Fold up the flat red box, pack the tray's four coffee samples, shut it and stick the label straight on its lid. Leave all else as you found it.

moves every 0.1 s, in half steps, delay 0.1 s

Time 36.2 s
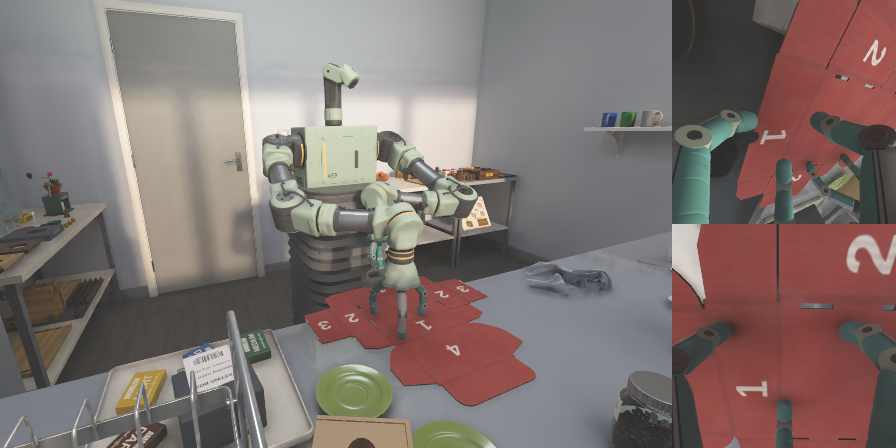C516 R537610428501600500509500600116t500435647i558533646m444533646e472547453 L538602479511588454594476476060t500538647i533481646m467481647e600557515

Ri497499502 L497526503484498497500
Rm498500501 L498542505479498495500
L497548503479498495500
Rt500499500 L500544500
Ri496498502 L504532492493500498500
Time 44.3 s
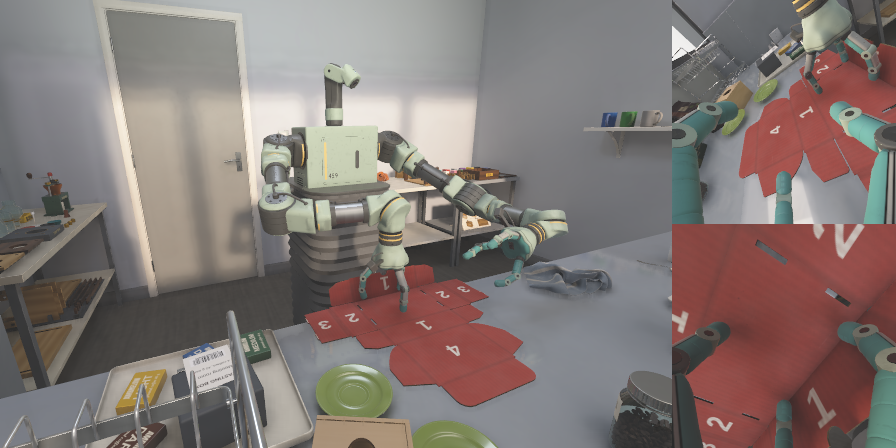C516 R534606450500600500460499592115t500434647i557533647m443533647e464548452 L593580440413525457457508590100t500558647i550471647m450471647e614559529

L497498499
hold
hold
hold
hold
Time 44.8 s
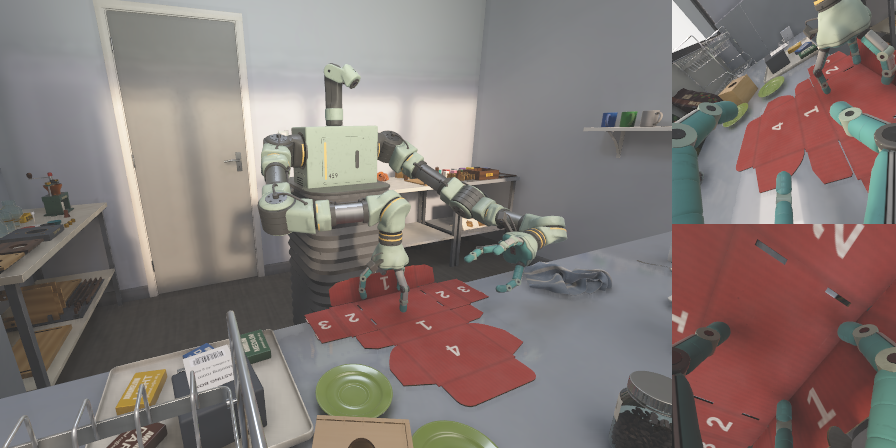C516 R534606450500600501460499592115t500434647i557533647m443533647e464548452 L594581438414522454453503588100t500558647i550471647m450471647e612561528

L494496502
R496498501 L492494503
hold
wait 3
L502506489508490510500
L506516476514482521500e470506468
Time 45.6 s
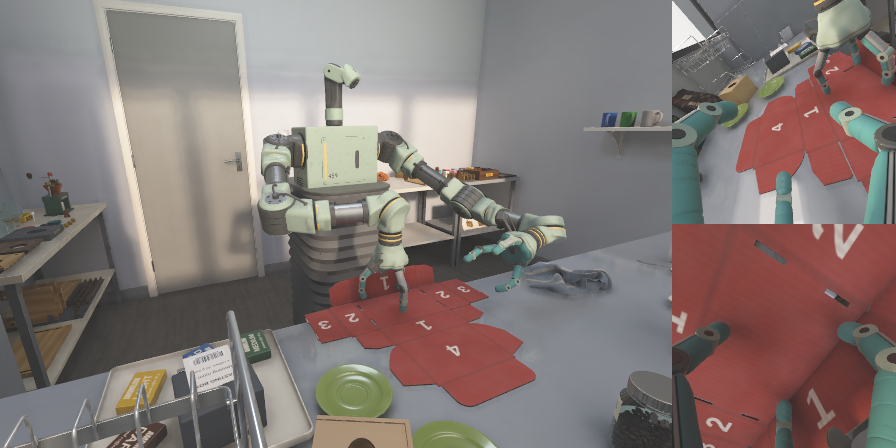C516 R534607450500600501460499592115t500434647i557533647m443533647e464548452 L593581438414522454453503588100t500558647i550471647m450471647e612561529

L508522469518478526500e459506464
L504520475514480521500
L501510485508488512500
L499502496504494505500
hold
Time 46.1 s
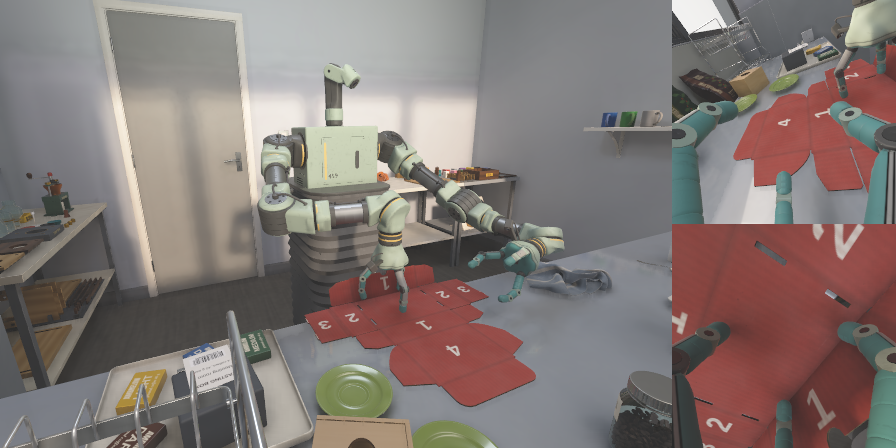C516 R534607450500600501460499592115t500434647i557533647m443533647e464548452 L595585432418516445443487581100t500558647i550471647m450471647e607563525

hold
hold
R498500501
R498506501
R498512501
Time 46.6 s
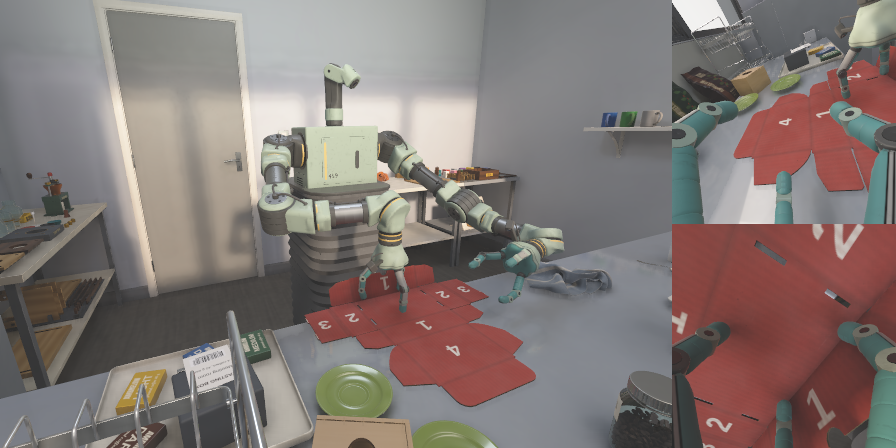C516 R534607450500600501460499592115t500434647i557533647m443533647e464548452 L595585432418515445443486581100t500558647i550471647m450471647e607563524

R501516502
R501514502
R501512502497502499500
R497506503490502495500
R496502506482502492500
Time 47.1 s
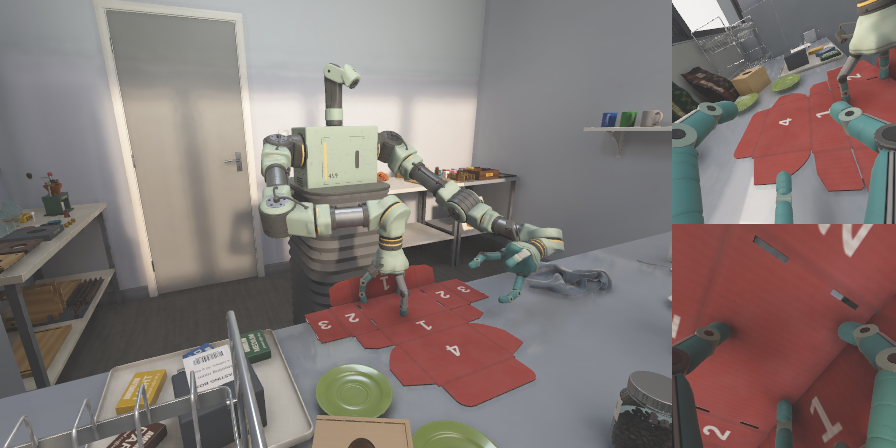C516 R535609450500600500461500592116t500434647i557533646m444534646e464550453 L595585432418515445443486581100t500558647i550471647m450471647e607563524

R494502506474500488500e479526507
R495502508470500487500
R495504508467500486500
R495504508467500484500m499498501
R495504508467502486500i499499501
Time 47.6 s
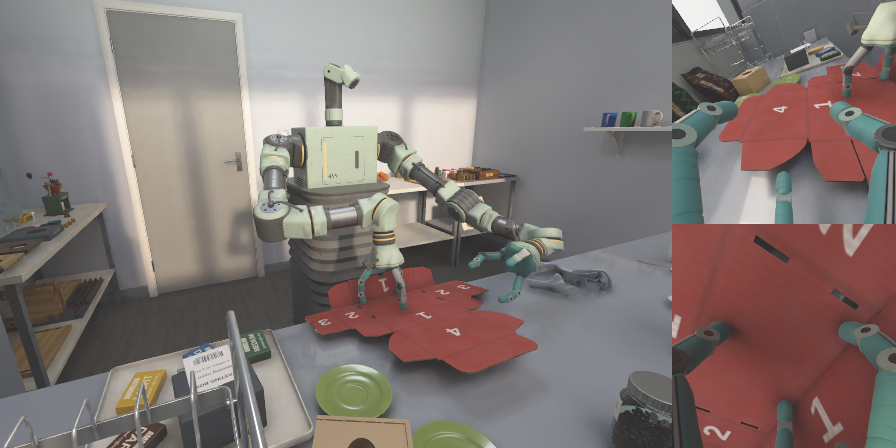C516 R534609450508598481461521590116t500434647i557533646m444534646e460553454 L595585432418515445443486581100t500558647i550471647m450471647e607563524

R494504506472502487500i498499501 L496498499
R497506503480502492500t500501500m499498500 L485496495
R498506501490500495500 L472496487
Rm499498500 L453494481
L441494477497502499500
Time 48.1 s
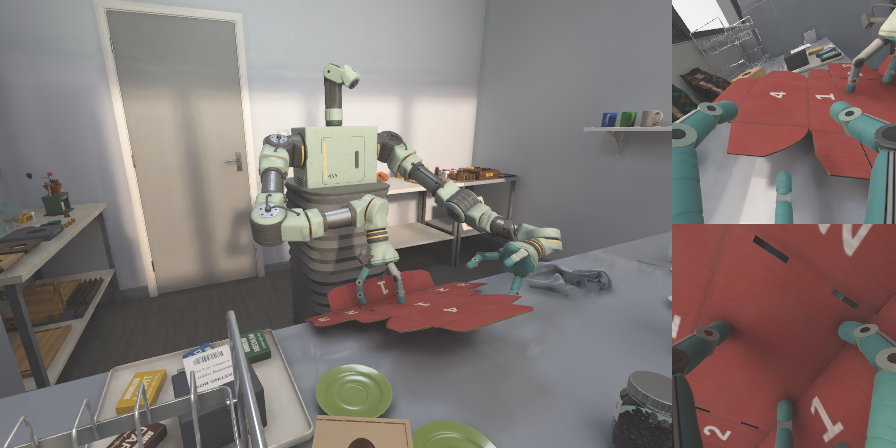C516 R534608451514593466463537585116t500434647i557533646m444534646e457557455 L592585431418515445443487581100t500558647i550471647m450471647e606563524

Rm499497501 L432494476497502497500
Ri498498501 L430494476495500498500
L437496478
Ri497498501 L450496484496500499500
R499508498500502500500m498497500 L469492496490500495500
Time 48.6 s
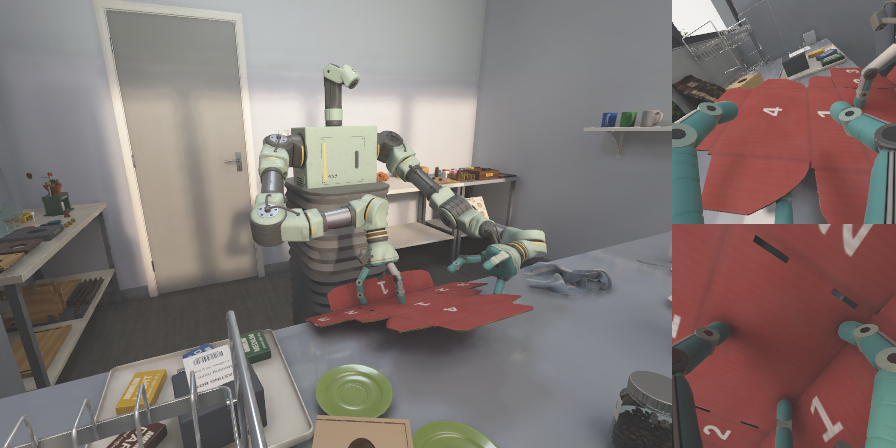C516 R534608451515593466463537585116t500434646i557533647m444533647e457557455 L579584426418515445443489581100t500558647i550471647m450471647e601569524

R499508496503502501500 L480488509482500492500
R501508496508502504500 L488492521472504487500
R500508494513500506500 L490494525467508484500
R502508493517500507500 L487502524467512484500m501501500
R502508493518502508500 L486504520474512486500
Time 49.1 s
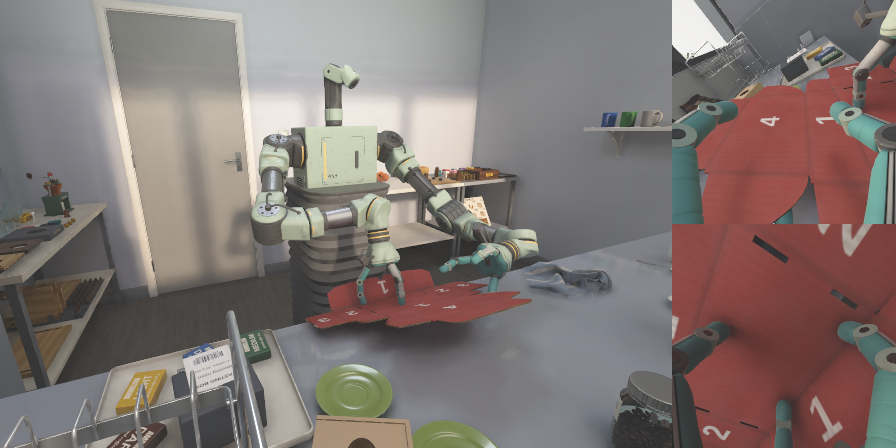C516 R534608451512595471462531587116t500434646i557533647m443532647e458556454 L575583428418512445445508583102t500558647i550471647m448469646e599573526

R500508494517502507500 L487508517479514488500
R501508496517502507500m500498500 L487508517481514488500m504504501
R501510496517500507500i497498500 L487510517481514488500m505505501
R501510496518500508500m501499500 L486510520481512488500m506506501
R499510496518500508500m501499500 L486512520483512487500m507506501
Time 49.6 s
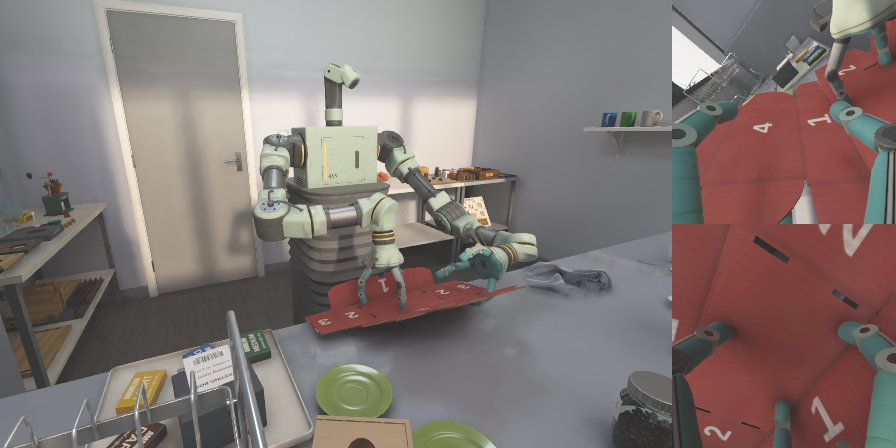C516 R534609450507598483461519590116t500435646i557533646m442531646e460553453 L573586432414511451455526585104t500558647i550471647m446468646e598574526

R499510496518500508500m501500500 L486512520483514487500m508507501
R499510496517500507500t500500501 L486512520483514487500m509507501
R499512498517500507500m502500501 L485512518483512487500m509508501
R499512498515500507500 L485512518482512485500m510508501
R497514499515500505500i497497501 L484512521482512485500m510508500
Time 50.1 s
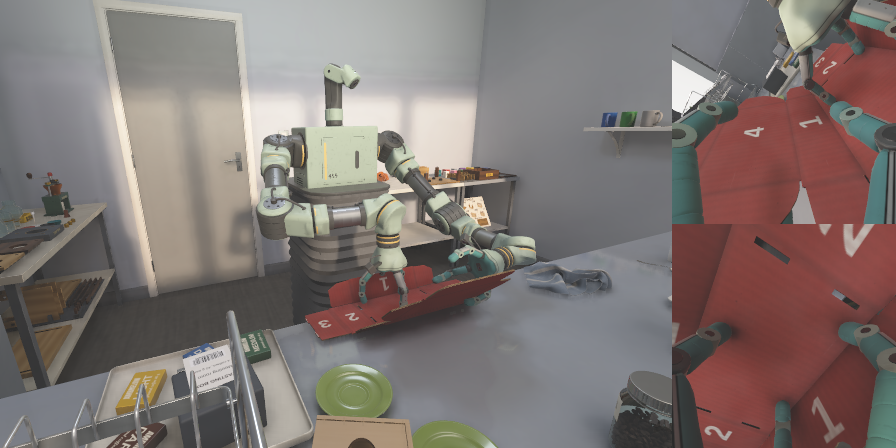C516 R535609450503600494461506592115t500436647i557533646m442532646e462551453 L571589436411513457466542584102t500558647i550471647m447469647e597575526

R498514501510500505500m503500500 L484508525477512483500
R496516501t500499500 L481506530471512479500
L480506533466512476500
Rt500498500i496497502m503500501 L480508533465512474500
L482512532465512474500
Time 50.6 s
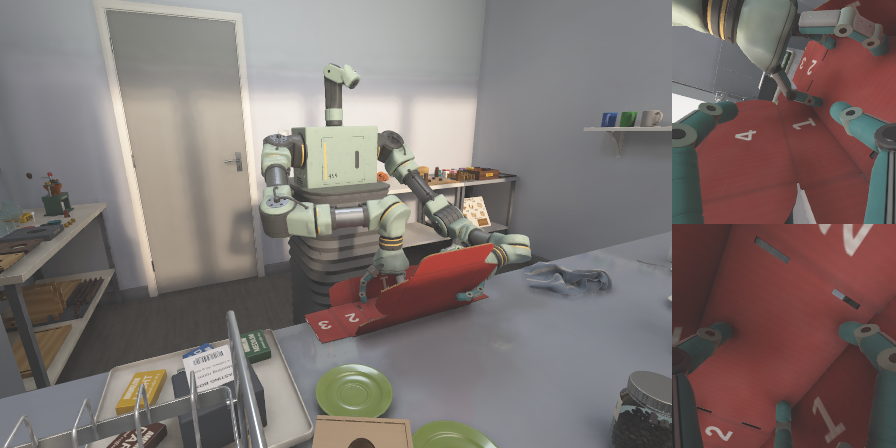C516 R535610449500600499461501592115t500436647i557533646m442532646e464551453 L568591441410518461480563575100t500558647i550471647m451472646e597578530

L485514529465512474500
L487514524468510477500
Ri495497501 L489514517472510480500
Rt500497499m504500501 L492514513475508484500m505505501
L491514512475508484500
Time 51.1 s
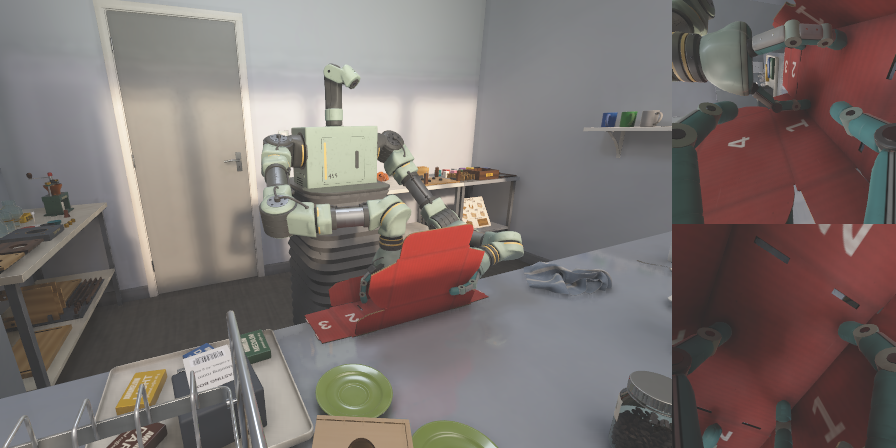C516 R535609449500600500461500592115t500435647i557533647m442532646e465550453 L566594446410524462497581558099t500558647i550471647m451472646e596582535

L495514510476508485500
L495514510476508485500
L496514508476508485500m505504500
Rm505501501 L496514508475508484500
Rm505501502 L498514505476508485500m505503500
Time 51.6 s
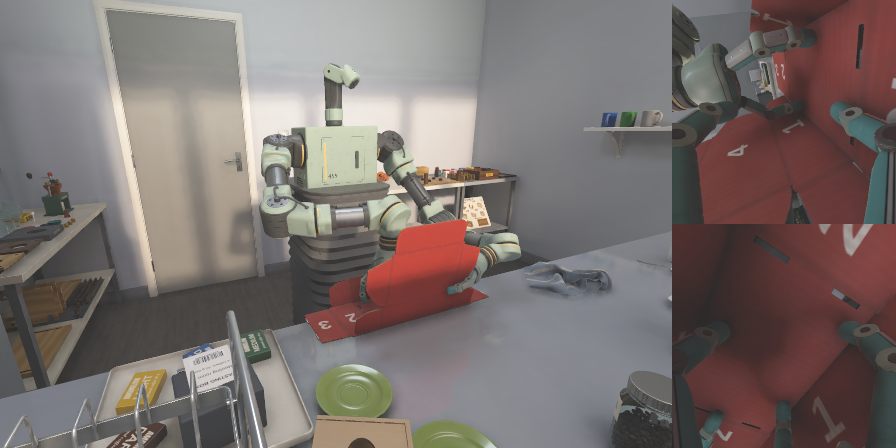C516 R535610449500600500461500592116t500434646i557533646m442532646e465550453 L565597448411526462509591541100t500558647i550471647m450472647e594584536

L498516505476508485500
Rt500499501i494497502 L499518503474506486500
R494512502 L499520503476506485500t500507499m505501500
R494492502t500501501 L501520502481506488500t500509499
R494464502t500502500i496498501m503501501 Lt500510499m504498500
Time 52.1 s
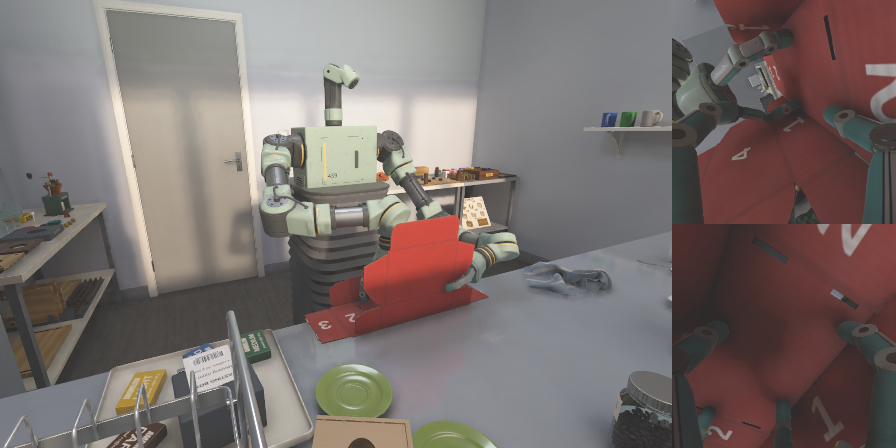C516 R535609450500600501461499592116t500433647i556532647m443532647e465551453 L565598448412528461519595524094t500552647i550471647m451475647e593586537

R496424499t500507500i493497500m506497500 L502518499493504498500t500512499m504497500
R492392496499502498500t500512500i488493500m512491500 Lt500514498m503496500
R481390494505506492500t500524499i473485497m528483497 Lt500515498m502496500
R466408493509514484500t500500499i503502499m498500499 Lt500517498
R453436494515520476500e412490491 Lt500518497m501496500
